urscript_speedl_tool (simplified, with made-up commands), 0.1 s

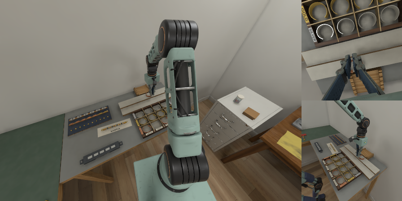R 11 583 593, 1 100 -2, -89 0 -46, 8. Camera 683, 0 75 66, 100 0 0

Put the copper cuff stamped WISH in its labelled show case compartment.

speedl(in_tool([-0.141, -0.004, 0.016, 0.00, 0.00, 0.00]), a=5)
rq_move(239)
